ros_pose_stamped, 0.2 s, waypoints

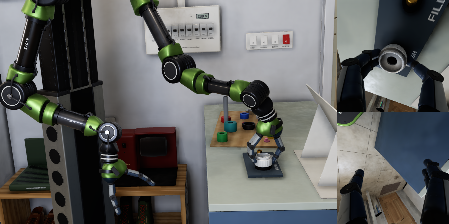R 296 -145 834, 47 28 -83, 42 76 50, 126, tips 0 -75 146, 12 74 147, -12 74 147. L 634 157 924, -14 -11 -98, 75 64 -18, 52, tips 0 36 145, 12 -33 146, -12 -33 147. Base. Camera 1228 -1220 1500, -56 79 -26, 82 57 -5
right_pose: {position: {x: 0.2957, y: -0.1452, z: 0.8341}, orientation: {x: 0.275, y: 0.917, z: 0.213, w: 0.194}}
right_gripper: {position: 0.1261}
right_thumb: {thumb_x: 0.0000, thumb_y: -0.0749, thumb_z: 0.1456}
right_index: {index_x: 0.0115, index_y: 0.0737, index_z: 0.1467}
right_middle: {middle_x: -0.0115, middle_y: 0.0737, middle_z: 0.1467}
left_pose: {position: {x: 0.6339, y: 0.1574, z: 0.9243}, orientation: {x: -0.417, y: -0.904, z: 0.082, w: 0.042}}
left_gripper: {position: 0.0523}
left_thumb: {thumb_x: 0.0000, thumb_y: 0.0360, thumb_z: 0.1449}
left_index: {index_x: 0.0115, index_y: -0.0334, index_z: 0.1464}
left_middle: {middle_x: -0.0115, middle_y: -0.0333, middle_z: 0.1467}
base: {forward: 0.0000, left: 0.0000, turn_left: 0.000}

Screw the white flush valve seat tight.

right_pose: {position: {x: 0.2961, y: -0.1452, z: 0.8340}, orientation: {x: 0.277, y: 0.916, z: 0.215, w: 0.193}}
right_thumb: {thumb_x: 0.0000, thumb_y: -0.0748, thumb_z: 0.1456}
right_index: {index_x: 0.0115, index_y: 0.0736, index_z: 0.1468}
right_middle: {middle_x: -0.0115, middle_y: 0.0736, middle_z: 0.1467}
left_pose: {position: {x: 0.6351, y: 0.1569, z: 0.9248}, orientation: {x: -0.651, y: -0.755, z: 0.065, w: 0.055}}
left_gripper: {position: 0.0382}
left_thumb: {thumb_x: 0.0000, thumb_y: 0.0213, thumb_z: 0.1423}
left_index: {index_x: 0.0115, index_y: -0.0240, index_z: 0.1446}
left_middle: {middle_x: -0.0115, middle_y: -0.0230, middle_z: 0.1448}
base: {forward: -0.0004, left: -0.0006, turn_left: 0.000}
